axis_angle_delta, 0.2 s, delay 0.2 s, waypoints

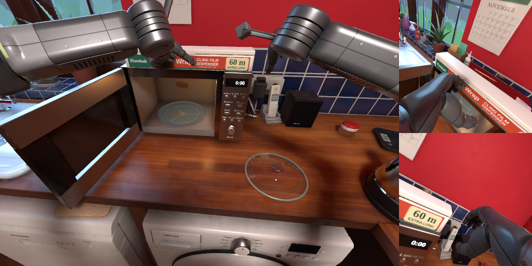R 648 -220 1255, 58 -12 -81, 75 -31 58, 46, tips 15 16 125, 21 77 125, 4 77 125, -12 78 121, -28 79 109. L 656 54 1259, 63 -54 -56, -65 -76 0, 76, tips 15 -1 124, 21 -92 125, 4 -92 125, -13 -93 122, -28 -94 108. Base. Head 0 34. Camera 104 -1 1392, 80 0 -60, 0 -100 0

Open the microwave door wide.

right position: 1.5 -3.4 -9.5; rotation: -0.98 -0.05 -0.21 3.9; gripper: 4.6; thumb: 0.0 0.0 0.0; index: 0.0 0.0 0.0; middle: 0.0 0.0 0.0; ring: 0.0 0.0 0.0; little: 0.0 0.1 0.0
left position: -3.6 0.4 0.8; rotation: -0.33 -0.24 0.91 0.9; thumb: 0.0 0.0 0.0; index: 0.0 0.0 0.0; middle: 0.0 0.0 0.0; ring: 0.0 0.0 0.0; little: 0.0 0.0 0.0
base: 0.0 0.0 0.0
head: -0.1 0.0
